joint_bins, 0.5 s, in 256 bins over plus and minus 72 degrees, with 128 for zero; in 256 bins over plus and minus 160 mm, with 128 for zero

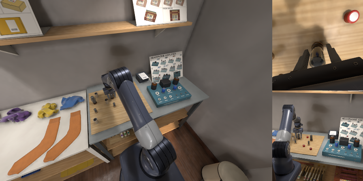R joints -12 62 56 0 62 5, 640 122 887, 0 0 -100, 12 -99 0, 49. Torso joints 540. Base. Camera 17 124 1567, 65 -26 -72, -37 -93 0

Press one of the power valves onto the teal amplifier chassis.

128 128 128 128 128 128 45 128 128 128 128
